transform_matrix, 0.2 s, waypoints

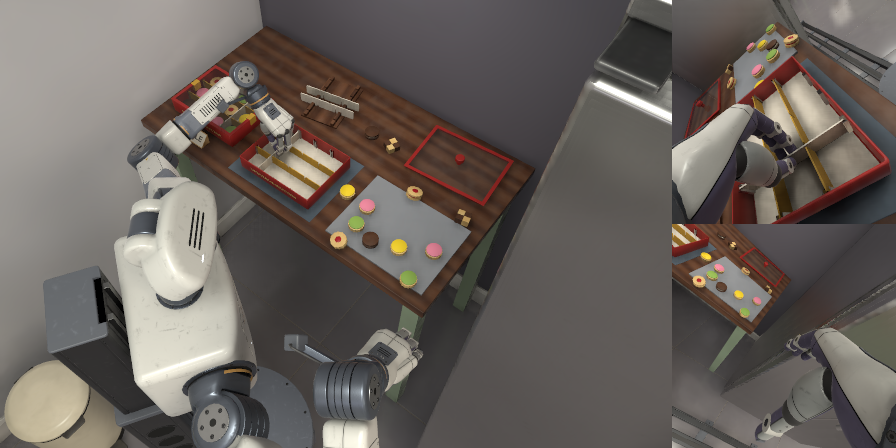R 320 -230 335, 0 0 -100, 82 57 0, 96, tips 15 -12 123, 21 106 124, 4 106 125, -13 107 122, -28 104 102. L 345 541 37, 2 -8 -100, -49 87 -8, 0, tips 15 -39 124, 24 -54 125, 7 -54 125, -10 -43 56, -22 -42 51. Base. Camera 166 -507 1238, 17 52 -83, 94 -33 -1
right matrix: -0.573 0.819 0.001 0.320 0.819 0.573 0.001 -0.230 0.000 0.002 -1.000 0.335; gripper: 0.096; thumb: 0.015 -0.012 0.123; index: 0.021 0.106 0.124; middle: 0.004 0.106 0.125; ring: -0.013 0.107 0.122; little: -0.028 0.104 0.102
left matrix: -0.869 -0.494 0.022 0.345 -0.495 0.866 -0.078 0.541 0.020 -0.078 -0.997 0.037; gripper: 0.000; thumb: 0.015 -0.039 0.124; index: 0.024 -0.054 0.125; middle: 0.007 -0.054 0.125; ring: -0.010 -0.043 0.056; little: -0.022 -0.042 0.051
base: 0.000 0.000 0.000

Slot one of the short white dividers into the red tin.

right matrix: -0.573 0.819 0.001 0.320 0.819 0.573 0.001 -0.230 0.000 0.001 -1.000 0.336
left matrix: -0.869 -0.494 0.021 0.345 -0.494 0.866 -0.078 0.541 0.020 -0.078 -0.997 0.036; gripper: 0.013; thumb: 0.015 -0.032 0.124; index: 0.024 -0.062 0.125; middle: 0.007 -0.063 0.125; ring: -0.010 -0.042 0.058; little: -0.022 -0.041 0.052
base: 0.000 0.000 0.001
